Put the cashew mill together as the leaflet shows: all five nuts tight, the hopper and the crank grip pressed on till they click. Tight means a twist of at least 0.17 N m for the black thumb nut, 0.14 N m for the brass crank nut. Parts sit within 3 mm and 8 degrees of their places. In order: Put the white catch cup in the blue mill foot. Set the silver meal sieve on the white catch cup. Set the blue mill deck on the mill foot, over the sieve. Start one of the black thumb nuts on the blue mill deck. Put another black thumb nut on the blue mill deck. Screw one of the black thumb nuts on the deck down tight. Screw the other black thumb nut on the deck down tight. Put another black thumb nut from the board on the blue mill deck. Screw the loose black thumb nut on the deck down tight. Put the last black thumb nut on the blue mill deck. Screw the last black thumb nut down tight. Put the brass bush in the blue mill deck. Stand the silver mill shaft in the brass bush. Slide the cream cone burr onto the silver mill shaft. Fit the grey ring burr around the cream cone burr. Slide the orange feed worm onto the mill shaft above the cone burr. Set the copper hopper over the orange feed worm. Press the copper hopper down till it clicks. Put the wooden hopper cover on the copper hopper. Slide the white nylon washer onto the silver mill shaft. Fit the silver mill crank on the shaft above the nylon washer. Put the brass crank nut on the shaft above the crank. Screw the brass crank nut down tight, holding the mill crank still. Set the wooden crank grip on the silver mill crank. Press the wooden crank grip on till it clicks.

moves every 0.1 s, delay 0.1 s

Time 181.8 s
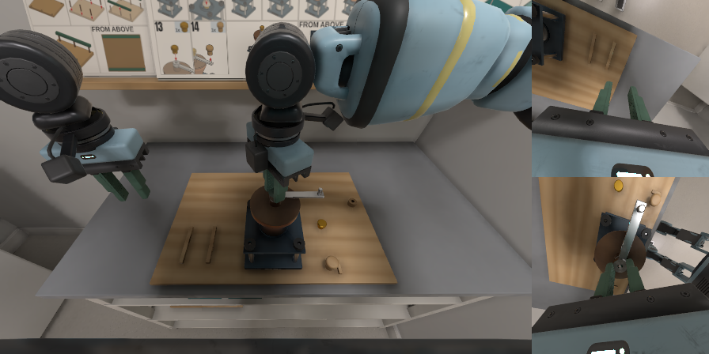C546 R505570304500600500551500414022e580514293 L437571303500600499401500485029e374513259 E500546

hold
R500500500
R500501500501500500510
hold
hold
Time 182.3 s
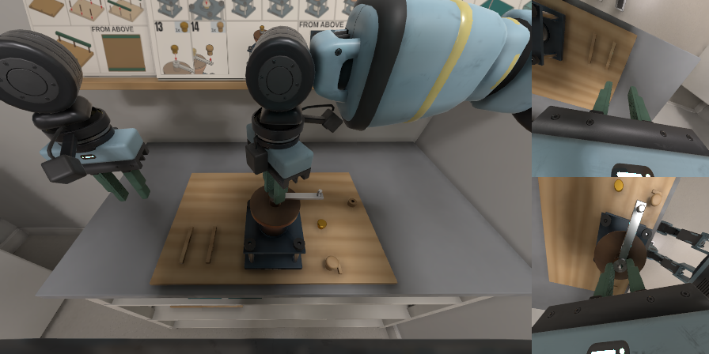C546 R505570304500600501551500414030e580514293 L437571303500600499401500485029e374513259 E500546

hold
R500499500
R501492500500497500500
R503484501501493498500
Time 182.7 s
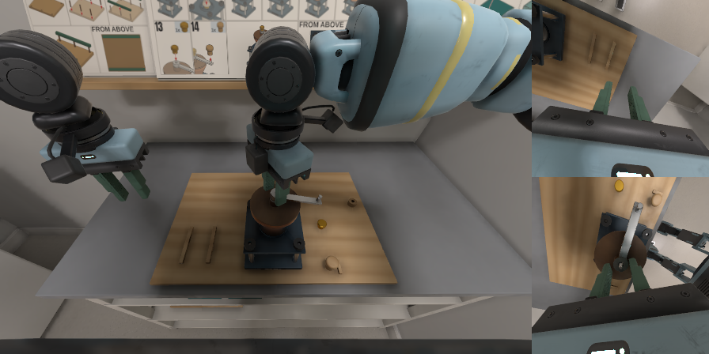C546 R505569304500600501553501415032e581513293 L437571303500600499401500485029e374513259 E500546

R510480504502485496500
R517480507504478495506e507490494
R528487510506473495500e518493492
R536496510506471495500e529502492
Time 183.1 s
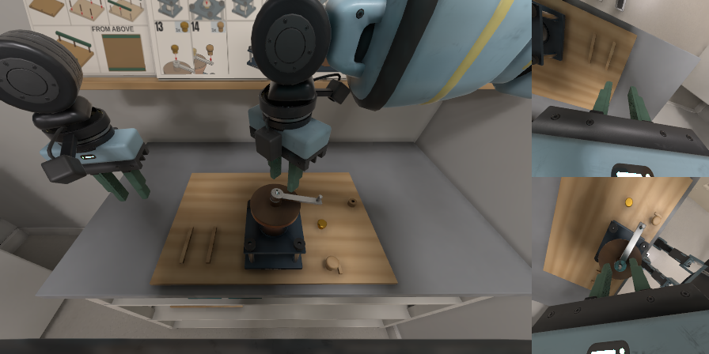C546 R512561307506600508576501435038e585510291 L437571303500600499401500485029e374513259 E500546

R541506510506471495500e536509491
R541514510507472496500e539513489
R539521509508473497500e541518487
R537525508508474498500e543521484
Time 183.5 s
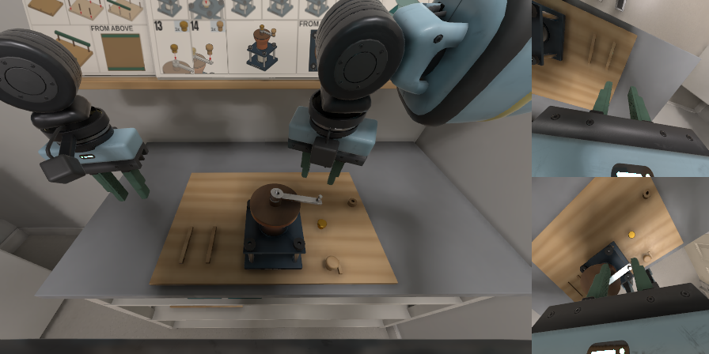C546 R529566312505598521596501472038e602515286 L437571302500600499401500485029e374513258 E500546

R535530507507474498500e542525482
R532532506507474499500e540524479
R527538505507474500500
R520538506508475501500
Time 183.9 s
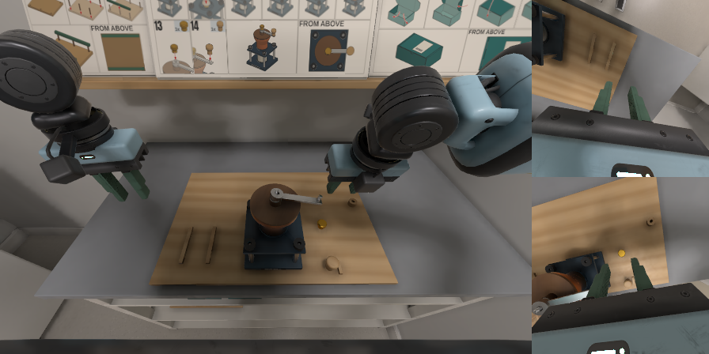C546 R542578314498595531600500506038e616523279 L437571302500600499401500485029e374513258 E500546

R512542505508475501500
R503544504507475502500
R492542504506479502500
R483539503504485502500e496518506
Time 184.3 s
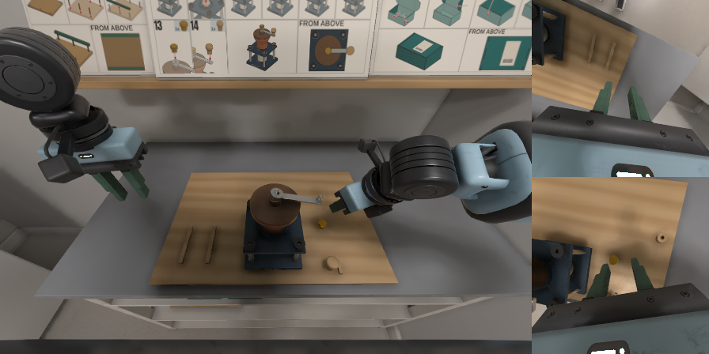C546 R546596316483591538591500542038e627536271 L437571302500600499401500485029e374513258 E500546

R482531502502492502500
R486522501
R493512500500500500500
L500500500
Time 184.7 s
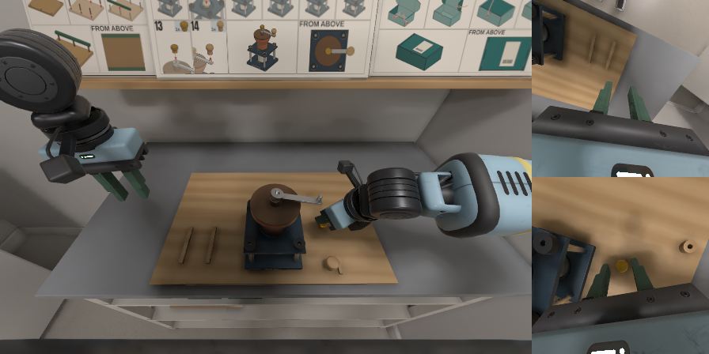C546 R539609317477590538586500551038e624544275 L437571302500600499401500485029e374513258 E500546

hold
hold
R501509500
R501517500
R501519499
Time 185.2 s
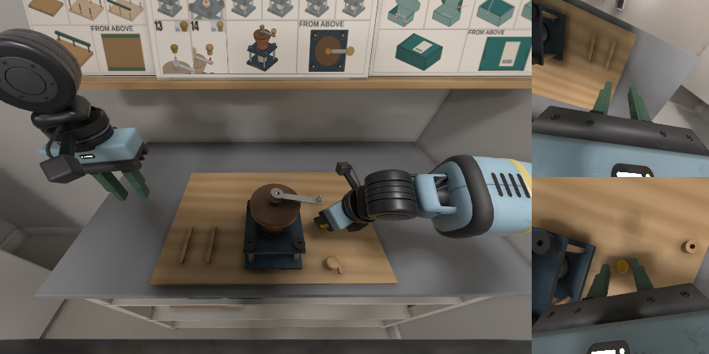C546 R539612317478590538586500551038e624546276 L437571302500600499401500485029e374513258 E500546

R500514500500500500462
R500509500
hold
hold
